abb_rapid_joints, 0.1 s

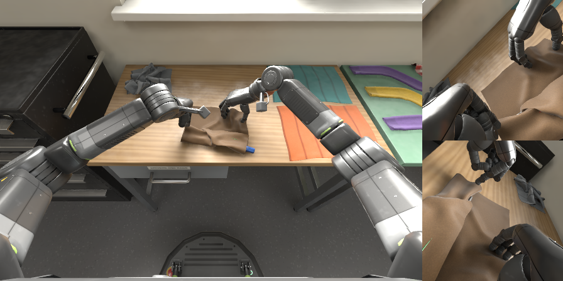R joints 58 23 -51 69 75 -67 -41, 574 -87 795, 0 1 -100, 35 94 0, 55, tips 15 13 125, 21 83 126, 4 83 125, -12 79 122, -28 82 110. L joints 56 31 -62 105 31 -79 49, 518 84 827, 0 0 -100, -98 21 0, 0, tips 21 -44 80, 17 -47 124, 6 -44 74, -10 -40 66, -22 -39 60. Torso joints 261. Base. Head 0 52. Camera 101 0 1338, 56 0 -83, 0 -100 0
T_ROB_R: MoveAbsJ [58.1,23.1,-51.0,68.8,75.0,-67.5,-41.1], vmax, fine, tool0;
T_ROB_R: g_MoveTo 55.1;
T_ROB_R: Set_thumb [15.3,12.7,124.6];
T_ROB_R: Set_index [21.0,82.6,125.8];
T_ROB_R: Set_middle [4.1,83.1,125.4];
T_ROB_R: Set_ring [-12.2,79.3,121.9];
T_ROB_R: Set_little [-27.5,82.1,109.7];
T_ROB_L: MoveAbsJ [55.6,30.6,-61.8,104.7,31.4,-78.6,49.4], vmax, fine, tool0;
T_ROB_L: g_MoveTo 0.0;
T_ROB_L: Set_thumb [21.3,-44.0,80.4];
T_ROB_L: Set_index [17.3,-47.1,124.3];
T_ROB_L: Set_middle [5.9,-43.7,74.1];
T_ROB_L: Set_ring [-10.3,-40.4,66.4];
T_ROB_L: Set_little [-22.5,-39.0,59.8];
Set_torso [260.6];
Set_base [0.0,0.0,0.0];
Set_head [0.0,51.9];

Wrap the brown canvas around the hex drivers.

T_ROB_R: MoveAbsJ [58.0,23.1,-51.0,68.8,75.1,-67.4,-41.2], vmax, fine, tool0;
T_ROB_R: g_MoveTo 77.4;
T_ROB_R: Set_thumb [15.3,-0.3,124.6];
T_ROB_R: Set_index [21.0,92.8,125.8];
T_ROB_R: Set_middle [4.1,92.5,125.4];
T_ROB_R: Set_ring [-12.1,94.3,121.9];
T_ROB_R: Set_little [-27.5,95.1,106.7];
T_ROB_L: Set_thumb [21.1,-43.8,80.5];
T_ROB_L: Set_index [16.8,-48.5,124.4];
T_ROB_L: Set_middle [5.9,-43.7,74.0];
T_ROB_L: Set_ring [-10.3,-40.4,66.3];
T_ROB_L: Set_little [-22.4,-39.0,59.7];
Set_base [-0.1,0.0,0.0];
Set_head [-0.1,51.9];
